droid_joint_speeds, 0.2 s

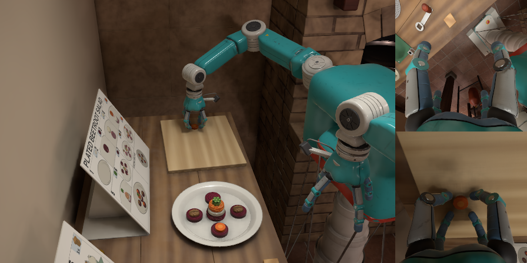R joints 73 89 -86 98 98 -69 -15, 431 -484 35, -1 0 -100, 79 62 -1, 47, tips 0 -30 123, 30 0 123, 0 30 123, -29 0 123. L joints 105 87 -65 131 -55 97 -19, 298 274 277, 0 0 -100, 0 -100 0, 126, tips 0 73 123, 73 0 123, 0 -73 123, -73 0 123. Torso joints 376. Base. Camera 730 781 835, -20 -82 -54, -97 24 0

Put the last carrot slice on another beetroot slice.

[-0.06, -0.03, -0.02, -0.02, -0.03, 0.07, 0.00, 0.70, 0.000, 0.025, 0.000, -0.021, 0.000, 0.000, 0.000, -0.021, 0.000, 0.035, 0.000, 0.001, 0.00, 0.00, 0.00, 0.00, 0.00, 0.00, 0.00, 0.00, 0.000, 0.000, 0.000, 0.000, 0.000, 0.000, 0.000, 0.000, 0.000, 0.000, 0.000, 0.000, 0.000, 0.000, 0.000, 0.00]
